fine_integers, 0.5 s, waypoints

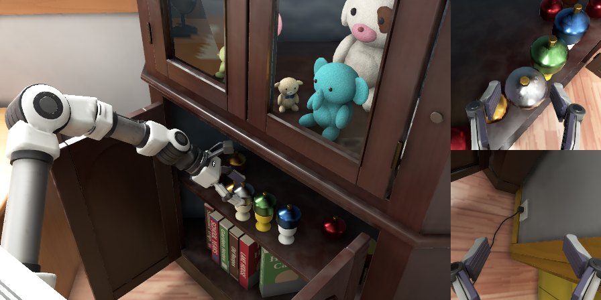R 488 -297 17, 58 39 -71, 80 -42 43, 96. L 621 431 95, 62 -39 -68, -60 -80 -9, 69. Camera 154 -244 867, 42 67 -62, 84 -55 -2
48834,-29716,1699,23473,16778,11767,9600,62117,43097,9461,25716,-9065,11647,6864

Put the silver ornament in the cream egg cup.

48831,-29744,1684,23480,16774,11763,9599,60997,42270,11458,25134,-13006,13417,6864
